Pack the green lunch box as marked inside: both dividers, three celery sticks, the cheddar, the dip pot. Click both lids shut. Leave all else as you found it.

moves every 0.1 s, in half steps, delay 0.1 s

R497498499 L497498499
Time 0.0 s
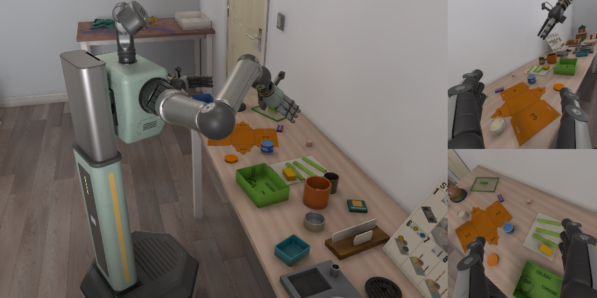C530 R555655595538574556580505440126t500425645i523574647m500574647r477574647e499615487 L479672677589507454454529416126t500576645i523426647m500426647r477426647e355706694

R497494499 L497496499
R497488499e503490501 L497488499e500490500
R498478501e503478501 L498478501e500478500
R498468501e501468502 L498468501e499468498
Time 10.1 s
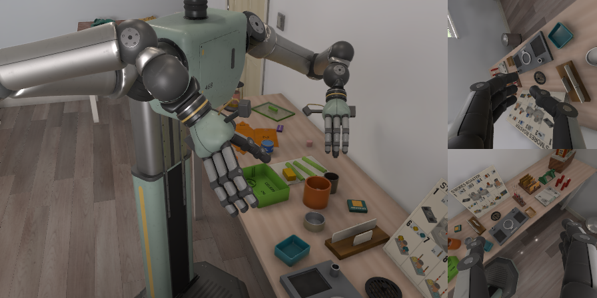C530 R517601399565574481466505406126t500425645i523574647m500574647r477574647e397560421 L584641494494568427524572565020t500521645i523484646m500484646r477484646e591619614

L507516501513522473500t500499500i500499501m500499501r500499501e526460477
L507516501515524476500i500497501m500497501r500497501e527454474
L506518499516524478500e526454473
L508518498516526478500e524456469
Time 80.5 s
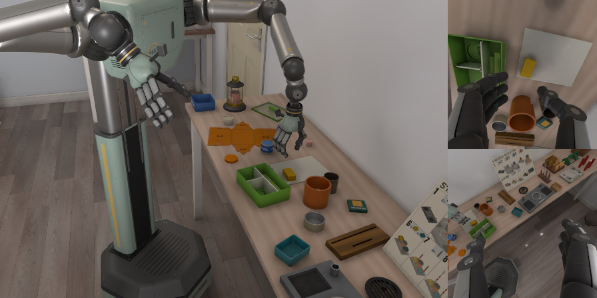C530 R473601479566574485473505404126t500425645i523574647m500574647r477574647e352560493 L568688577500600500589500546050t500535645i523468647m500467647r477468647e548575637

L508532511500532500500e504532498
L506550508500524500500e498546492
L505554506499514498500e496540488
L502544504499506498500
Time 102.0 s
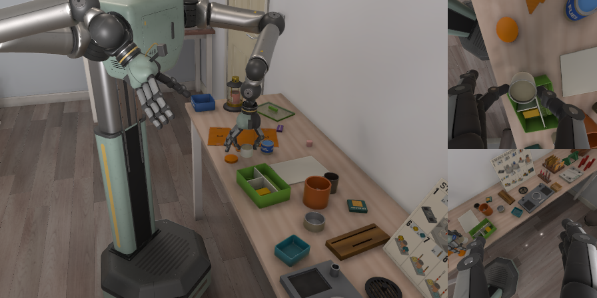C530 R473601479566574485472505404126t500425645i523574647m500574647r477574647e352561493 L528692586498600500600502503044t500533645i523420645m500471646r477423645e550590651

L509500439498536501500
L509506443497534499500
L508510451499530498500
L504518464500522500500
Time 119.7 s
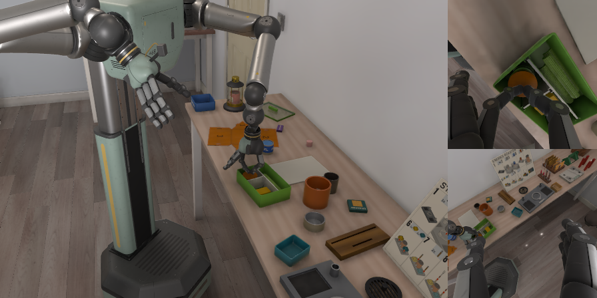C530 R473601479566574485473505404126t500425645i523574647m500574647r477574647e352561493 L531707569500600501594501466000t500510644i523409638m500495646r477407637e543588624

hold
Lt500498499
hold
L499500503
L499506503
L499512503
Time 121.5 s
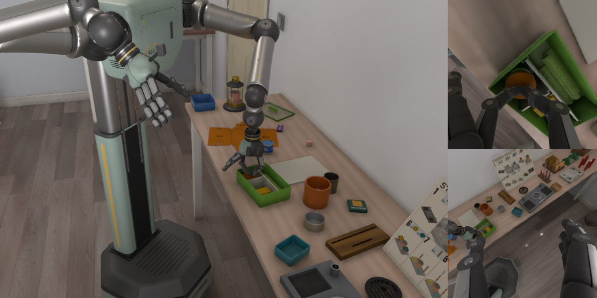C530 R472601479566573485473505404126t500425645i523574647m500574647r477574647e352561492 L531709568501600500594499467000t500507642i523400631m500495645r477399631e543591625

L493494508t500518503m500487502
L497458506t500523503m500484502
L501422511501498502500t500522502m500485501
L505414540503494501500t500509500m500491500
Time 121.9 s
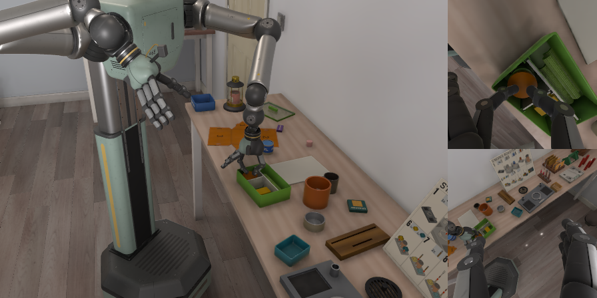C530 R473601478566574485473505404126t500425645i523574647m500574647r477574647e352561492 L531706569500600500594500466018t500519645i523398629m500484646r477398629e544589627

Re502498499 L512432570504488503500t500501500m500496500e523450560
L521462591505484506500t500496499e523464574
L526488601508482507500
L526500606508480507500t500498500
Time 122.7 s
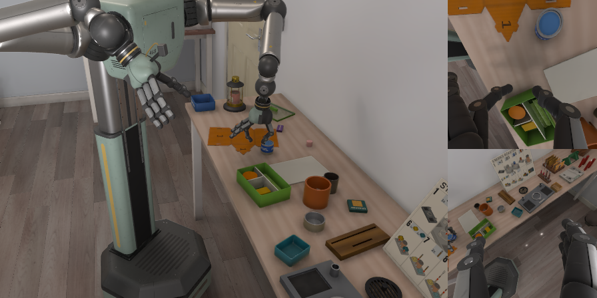C530 R473601479566574485473505404126t500425645i523574647m500574647r477574647e352560493 L539692604492599507599508489033t500526645i523398629m500476646r477398629e551578660

L525500604507482505500e491502582
L527500603507480505500e487514592
L526500606507480505500
L525500604507482505500
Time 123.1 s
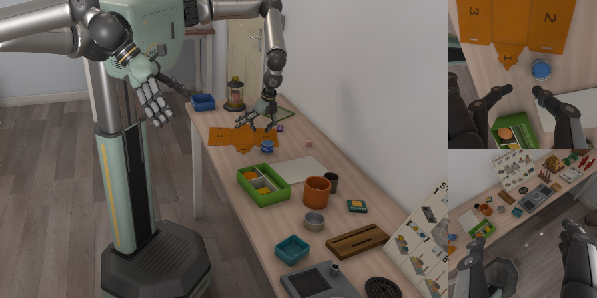C530 R473601479566574485473505404126t500425645i523574647m500574647r477574647e352560493 L545692630485598511599514507033t500526645i523398629m500476646r477398629e548579684

L525500604509482504500
L524500605509482504500
L524500605509480504500
L525500604511482503500e478496543
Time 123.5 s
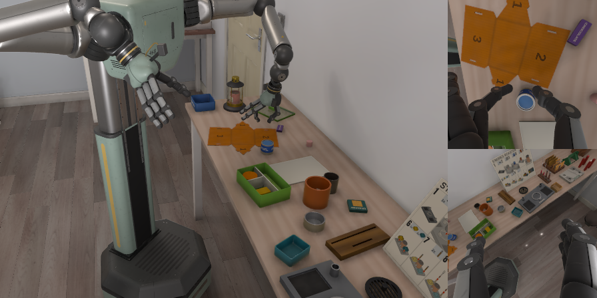C530 R473601479566574485473505404126t500425645i523574647m500574647r477574647e352560493 L551692654480597515596517522033t500526645i523398629m500476646r477398629e542579700

L524500602513482502500
L523498601513482502500
L525500604513482502500
L525500604513482502500
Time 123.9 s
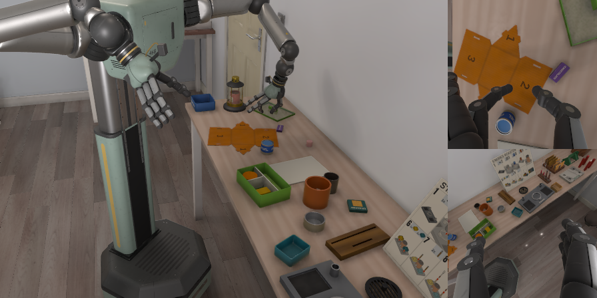C530 R473601479566574485473505404126t500425645i523574647m500574647r477574647e352561493 L556692677475595520592517536033t500526645i523398629m500476646r477398629e537579708

L523500603513482502500
L525500604510482502500
L525500604510484502500e495498507
L524500602513484502500
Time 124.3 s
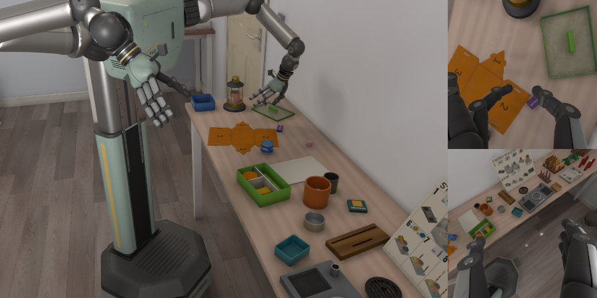C530 R473601479566574485473505404126t500425645i523574647m500574647r477574647e352560493 L562692700469592523585516550033t500526645i523398629m500476646r477398629e534580713

L526498601513482502500
L523502603513482502500
L523506601512484501500e514530484
L520524585510486502500
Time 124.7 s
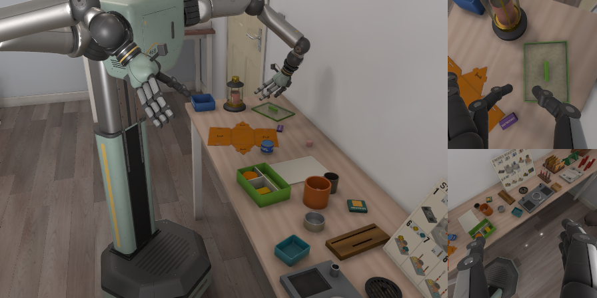C530 R473601479566574485473505404126t500425645i523574647m500574647r477574647e352560493 L566692720464590526578513561033t500526645i523398629m500476646r477398629e535582711

L514544565508490503500
L510546536506494499500
L501536515
L497520504
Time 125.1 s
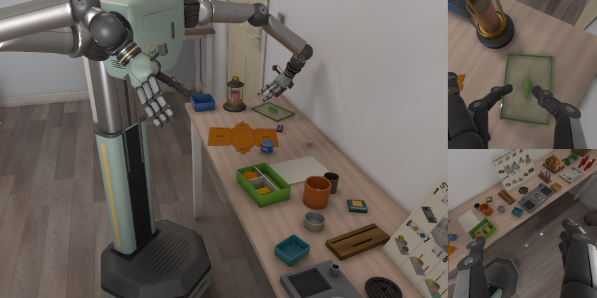C530 R473601479566574485473505404126t500425645i523574647m500574647r477574647e352560493 L570701735461588528572510568033t500526645i523398629m500476646r477398629e540594702

hold
hold
hold
hold
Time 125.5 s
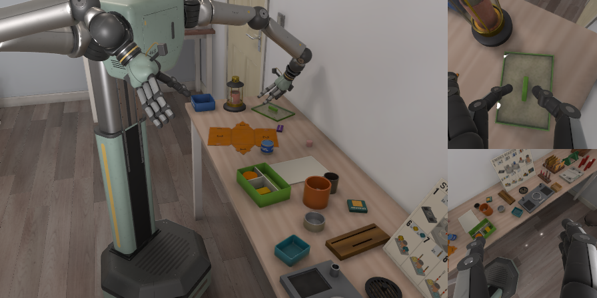C530 R473600479566574485473505404126t500425645i523574647m500574647r477574647e352560493 L570702735461588529573510568033t500526645i523398629m500476646r477398629e540594702

hold
L497498499
L496496497
hold
L497498499
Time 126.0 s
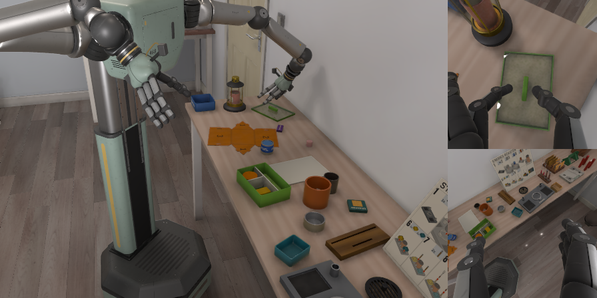C530 R473601479566574485473505404126t500425645i523574647m500574647r477574647e352560493 L570702734461588529573510568033t500526645i523398629m500476646r477398629e540594702

hold
hold
L499516503
L500534504500498500500
L500546504
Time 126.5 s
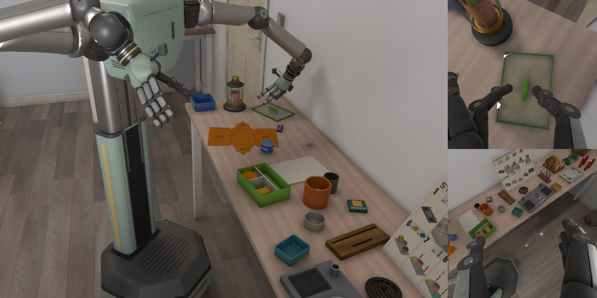C530 R473600479566574485473505404126t500425645i523574647m500574647r477574647e352560493 L570704735461588528573510568033t500526645i523398629m500476646r477398629e540595701

L502548504500498500500
L499540503
L498528501
L498514501e496530484
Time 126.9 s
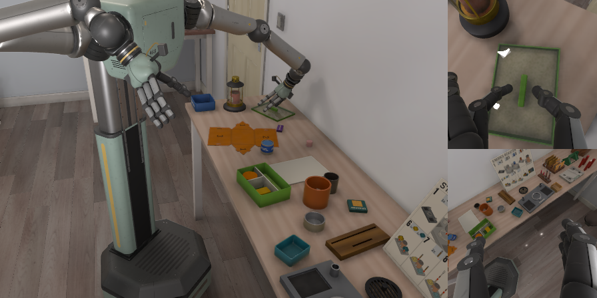C530 R473601479566574485473505404126t500425645i523574647m500574647r477574647e352560493 L570715735460588528571510569033t500526645i523398629m500476646r477398629e540609692

hold
hold
hold
Lt500500501m500501500
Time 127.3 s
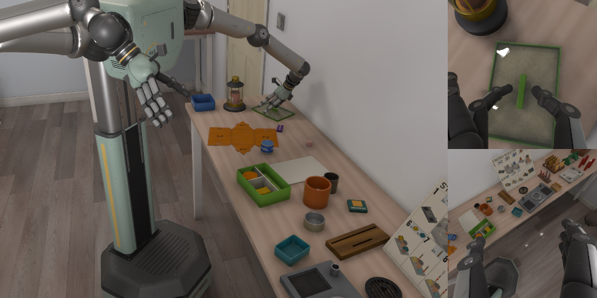C530 R473601479566574485473505404126t500425645i523574647m500574647r477574647e352561493 L571715736461588529571509569032t500525644i523398629m500476646r477398629e540611691

Lt500496500m500505500
L495504498
Lt500496500
Lm500505500
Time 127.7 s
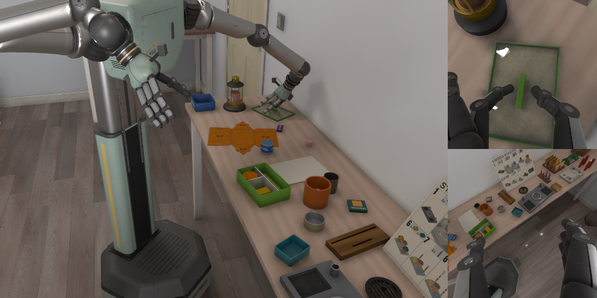C530 R473601479566574485473505404126t500425645i523574647m500574647r477574647e352561493 L571715736461588529571509569027t500524644i523398629m500479646r477398629e540611691

Lt500496500m500505500
hold
Lt500496500m500505500
Lm500501500
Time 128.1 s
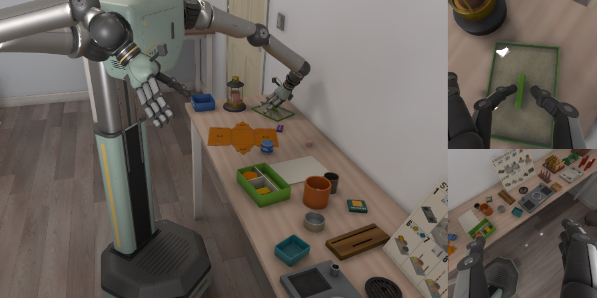C530 R473601479566574485473505404126t500425645i523574647m500574647r477574647e352561493 L571715736462588529572508569022t500523645i523398629m500483647r477398629e540610691

Lt500495500m500499500
Lm500499500
hold
Lt500494500
hold
Lt500494500
Lt500493499
Lt500492499
hold
Lt500493499
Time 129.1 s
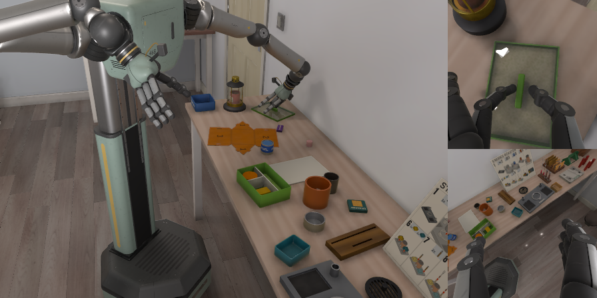C530 R473601479566574485473505404126t500425645i523574647m500574647r477574647e352561493 L571715736462588529572508569018t500518646i523398629m500483647r477398629e540610691

Lt500493499
hold
Lt500494499
Lt500494500
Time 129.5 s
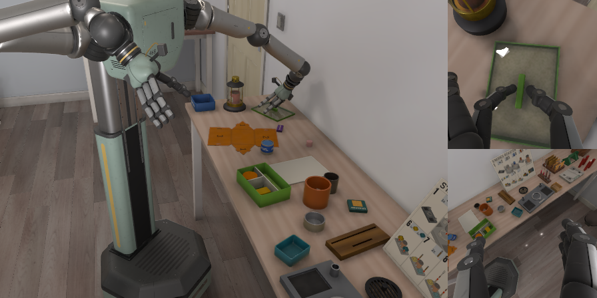C530 R473601479566574485473505404126t500425645i523574647m500574647r477574647e352561493 L571715736461588529572509569014t500515645i523398629m500483647r477398629e540611691

hold
Lt500494500
Lt500494499
Lt500494497m500509497
Lt500484492i500504504m500524489r500505504
Lt500476486i500506505m500536479r500506505
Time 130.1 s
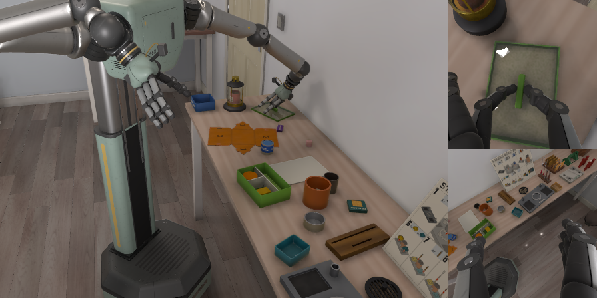C530 R473601479566574485473505404126t500425645i523574647m500574647r477574647e352561493 L571715736461588529572509569008t500511645i523398629m500485647r477398629e540611691

L494502497t500473484m500538476r500506505
Li500506505r500506505
Li500506505m500537477r500506505
Li500507505r500507505
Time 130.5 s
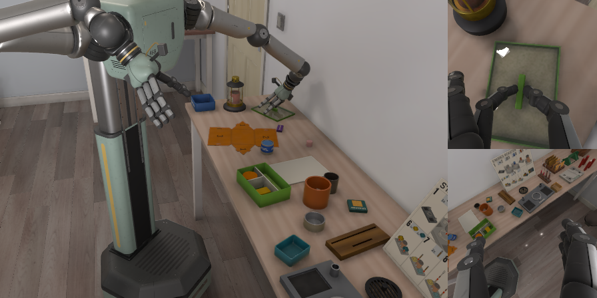C530 R473600479566574485473505404126t500425645i523574647m500574647r477574647e352561493 L571716736461588528572509569005t500509644i523404635m500486646r477405635e540611691

Lr500507504
L494500497498500501500r500507504
L494498497i500505503r500507504
L495482496i500506503r500507504
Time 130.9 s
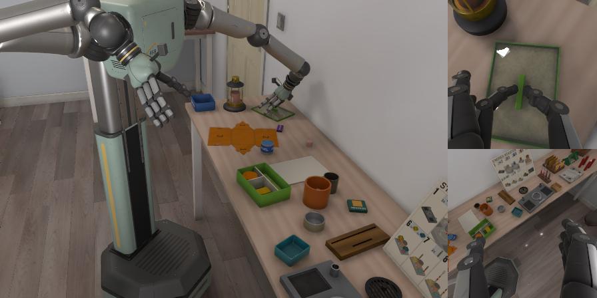C530 R473601479566574485473505404126t500425645i523574647m500574647r477574647e352561493 L571716736461588528572510569005t500509644i523411640m500486646r477414641e540611692

L496458497t500475485i500506503r500507504
L496430500t500479489i500505503m500531483r500506503
L495412496500502500500t500485493i500507503m500523490r500506503
L492410477500512500500t500486493m500522490r500503501
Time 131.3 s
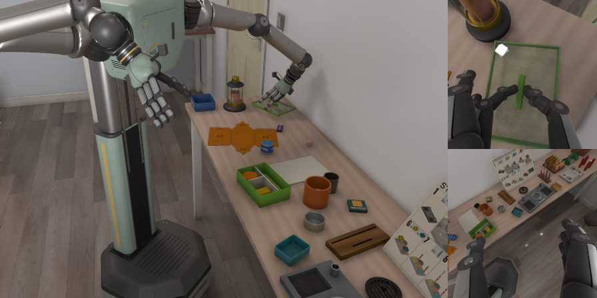C530 R473600479566574485473505404126t500425645i523574647m500574647r477574647e352561493 L570702735461588528572510569006t500509644i523418644m500486646r477421645e539596702

L490424455500524500500t500483491i500503501m500526487r500502501
L487452441500532500500t500480490i500502501m500530484
L487478432500536500500t500478488m500533481
L486494430501538502500t500475486i500501500m500536478
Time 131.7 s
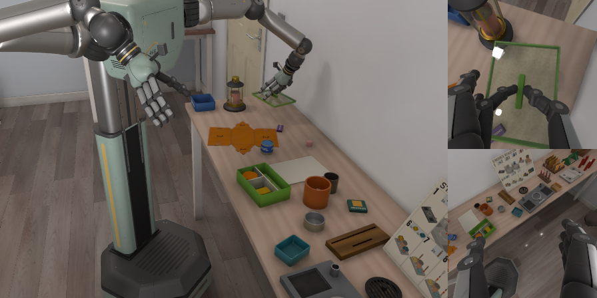C530 R473600479566574485473505404126t500425645i523574647m500574647r477574647e352561493 L569692725468588535584509554006t500509644i523422645m500486646r477423646e535586710

L485498433501536502500t500475485m500538476r500500499e505486493
L485498433498536501500
L485498433498536501500i500499500
L484498434498536501500
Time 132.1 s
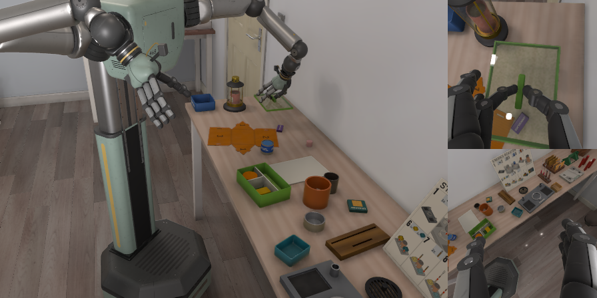C530 R473601479566574485473505404126t500425645i523574647m500574647r477574647e352561493 L567692710478588543596510528005t500509644i523423645m500486646r477423645e535583711

L484498431500536500500
L485498433500536500500
L485500433500536500500
L484500436500536500500
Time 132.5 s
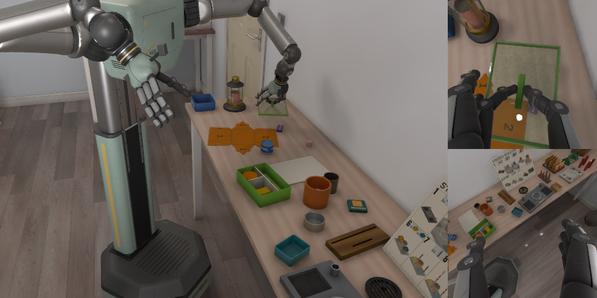C530 R473601479566574485473505404126t500425645i523574647m500574647r477574647e352561493 L564691695491588547599510500005t500509644i523422645m500486646r477423645e538582707

L484498436498536501500e523494461
L486498435498536501500
L486498435500536500500
L484500436500538500500
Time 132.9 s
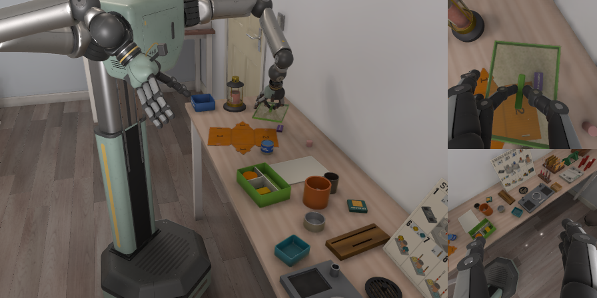C530 R473601479566574485473505404126t500425645i523574647m500574647r477574647e352561493 L562692680504588548596510472005t500509644i523422645m500486646r477423645e542581699

L486498435500536500500
L486498435500536500500
L485498438498536501500
L485500438498538501500e518492448
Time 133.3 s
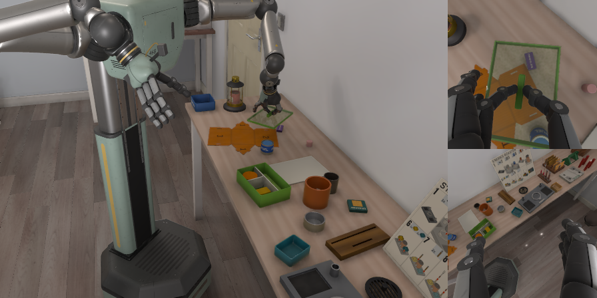C530 R473601479566574485473505404126t500425645i523574647m500574647r477574647e352561493 L559692666518588545584510446005t500509644i523422645m500486646r477423645e546582689

L485500438499538498500e518482432
L487498437499536498500e514486436
L486498435500536500500e510494441
L485498438500536500500
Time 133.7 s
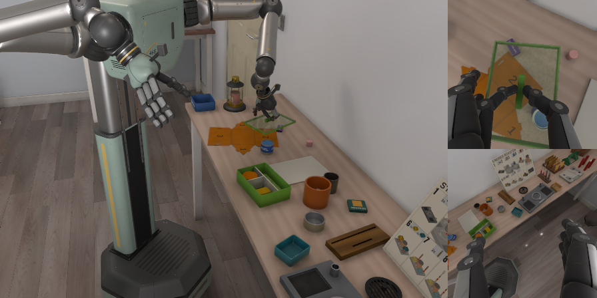C530 R473601479566574485472505404126t500425645i523574647m500574647r477574647e352560493 L557692649531588537563510423005t500509644i523422645m500486646r477423645e550579673

L487498437500538500500
L486500439498536501500
L488498439498536501500
L487498437500538500500
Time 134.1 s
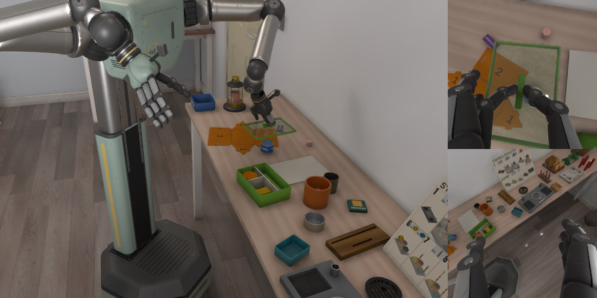C530 R473601479566574485473505404126t500425645i523574647m500574647r477574647e352560493 L554692636539588528542510410005t500509644i523422645m500486646r477423645e551580665

L488500439500536500500
L488500439499536498500
L488498439497536499500e498494462
L485498438498538501500e498492465
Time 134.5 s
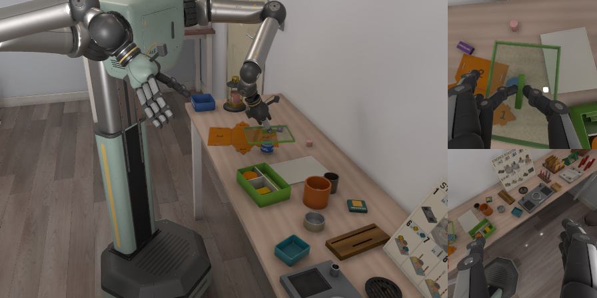C530 R473601479566574485473505404126t500425645i523574647m500574647r477574647e352560493 L552692620546588514511510401005t500509644i523422645m500486646r477423645e551580653

L488498439500538500500e498498470
L488498439500536500500e500508479
L488498439498536501500e500510491
L489498440498536501500e500504491
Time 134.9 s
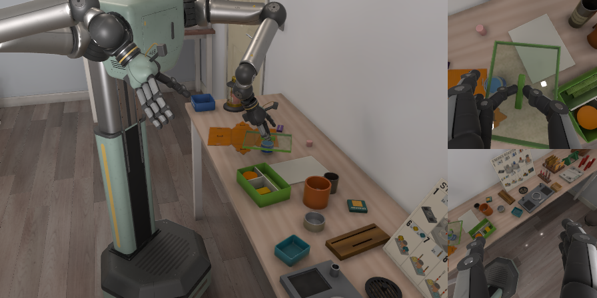C530 R473601479566574485473505404126t500425645i523574647m500574647r477574647e352561493 L550692605548588501483510402005t500509644i523422645m500486646r477423645e550581648

L490498438499538498500
L490498438499538498500
L488500439498538501500
L488498439498536501500
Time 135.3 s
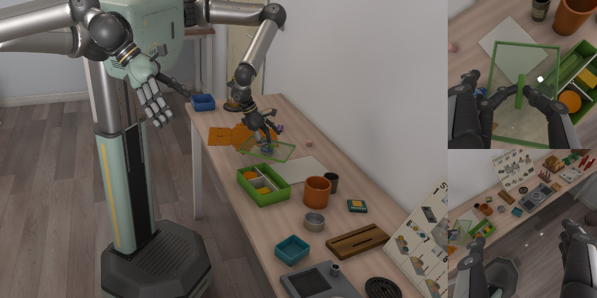C530 R473601479566574485473505404126t500425645i523574647m500574647r477574647e352560493 L547692591546588487456510411005t500509644i523422645m500486646r477423645e550581645

L490496438498536501500
L490496438500538500500e502504495
L490498438500538500500
L489500440498538501500
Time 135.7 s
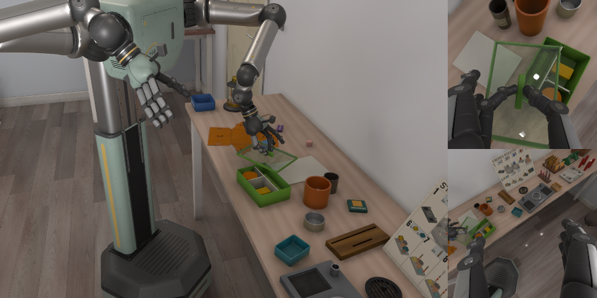C530 R473601479566574485473505404126t500425645i523574647m500574647r477574647e352561493 L546692578542588477436511424005t500509644i523422645m500486646r477423645e550581644

L491498439497538499500
L489504445498534501500
L491510448500530500500
L493518465500522500500
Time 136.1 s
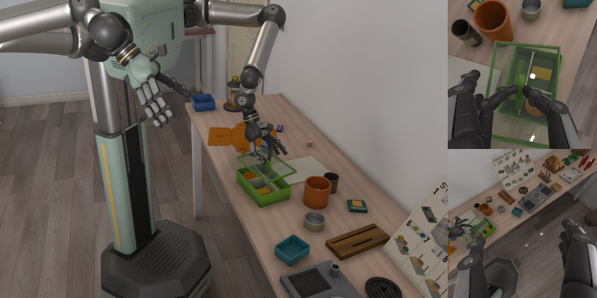C530 R473601479566574485473505404126t500425645i523574647m500574647r477574647e352561493 L543693564534588466418510444005t500509644i523422645m500486646r477423645e549581641

L494522480498514501500
L497514495
hold
hold
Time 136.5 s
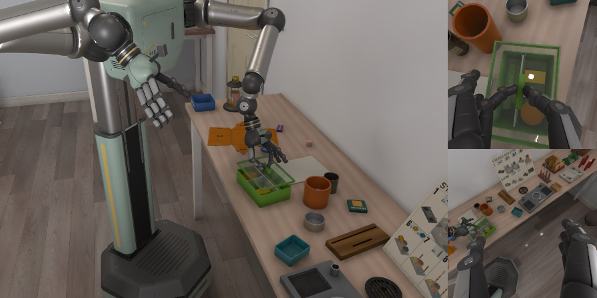C530 R473601479566574485473505404126t500425645i523574647m500574647r477574647e352561493 L543697559530588463413510451005t500509644i523422645m500486646r477423645e548583638

hold
Lt500476486m500539475
hold
L500498504
L501498506
hold
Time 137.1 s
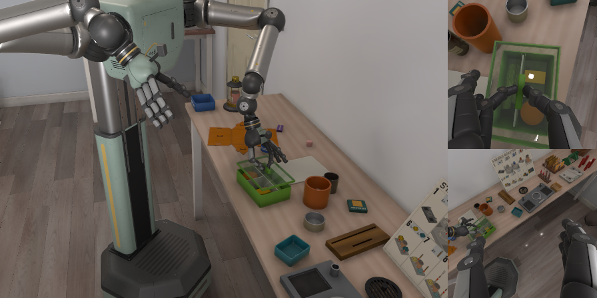C530 R473601479566574485473505404126t500425645i523574647m500574647r477574647e352561493 L543696560530588463413510451005t500509644i523422645m500486646r477423645e548583638

hold
hold
L494512501
L490524498501502497500
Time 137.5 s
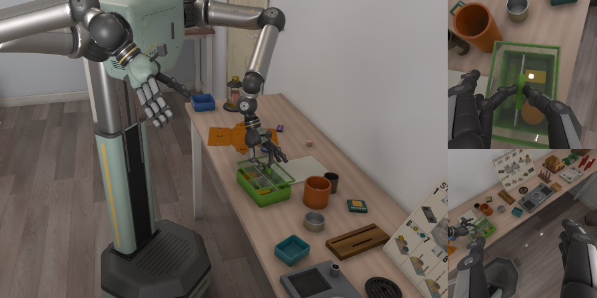C530 R473601479566574485473505404126t500425645i523574647m500574647r477574647e352561493 L543697560530588463413510451005t500509644i523422645m500486646r477423645e548583639

L491526500
L496522500e497528499
L498518501e499530507
L499514503e498524505
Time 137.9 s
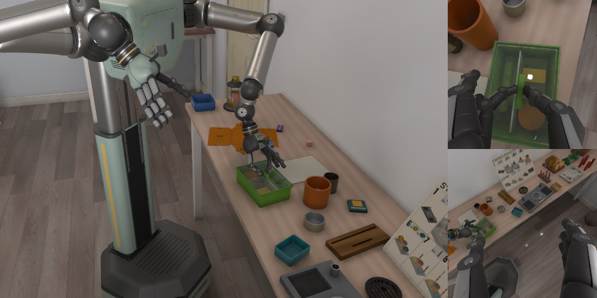C530 R473601479566574485473505404126t500425645i523574647m500574647r477574647e352561493 L541703559531588463413511452005t500509644i523422645m500486646r477423645e548588637

L499506503e497518504
Le498508501
hold
L499500503
L499502503
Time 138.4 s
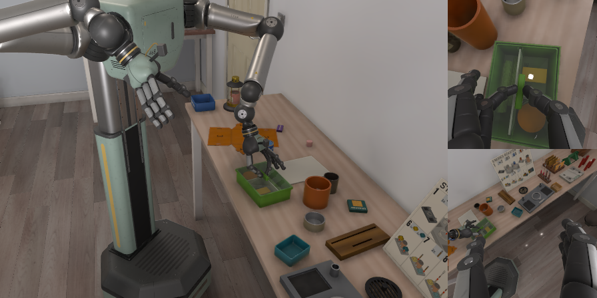C530 R473601479566574485473505404126t500425645i523574647m500574647r477574647e352561493 L541704559531588463413511452005t500509644i523422645m500486646r477423645e548592638

L499510503
L499518503
L500526504
L500532504t500476485m500539476
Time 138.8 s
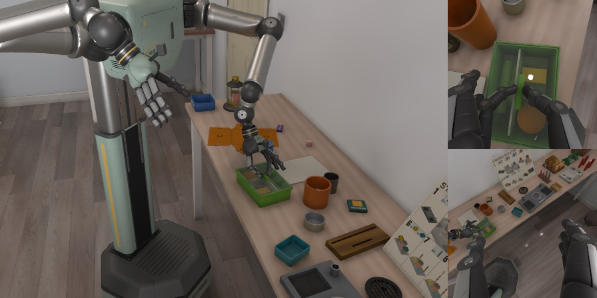C530 R472600479566573485473505404126t500425645i523574647m500574647r477574647e352561493 L541705559531587462413511452005t500507643i523422645m500485646r477423645e547592638

L500534504
L501530506
L502520508
L502506508
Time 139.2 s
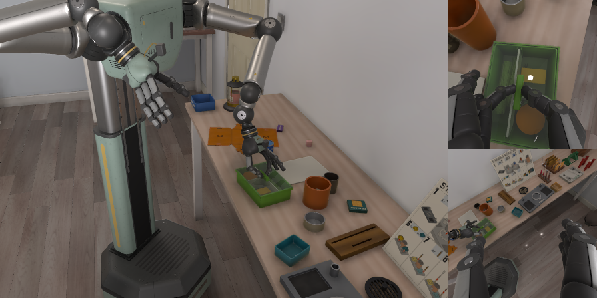C530 R472601479566573485473505404126t500425645i523574647m500574647r477574647e352561492 L541705559532587462413511452005t500507642i523422645m500484646r477423645e547593638

L501496506
L500486504
L498486505
L497488504
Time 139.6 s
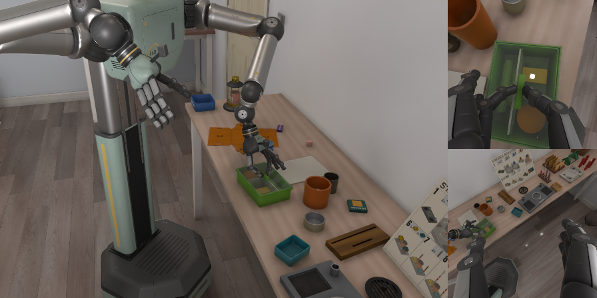C530 R473601479566574485473505404126t500425645i523574647m500574647r477574647e352561493 L541704559531588463413511452005t500508643i523422645m500485646r477423645e548591638

hold
hold
hold
hold
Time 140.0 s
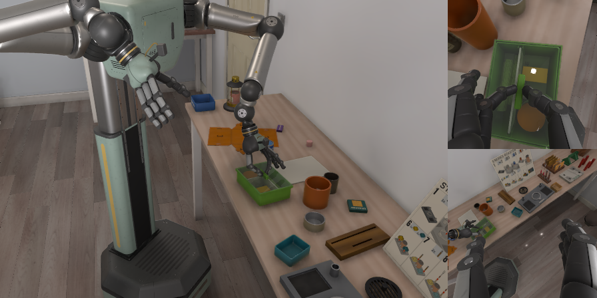C530 R473601479566574485473505404126t500425645i523574647m500574647r477574647e352561493 L541703559531588463413511452005t500508643i523422645m500485646r477423645e548591639

hold
Lt500475485m500538477
L499496503t500477487m500536479
L499500503t500483491i500501500m500528486r500500501
L499504503t500487494m500521491
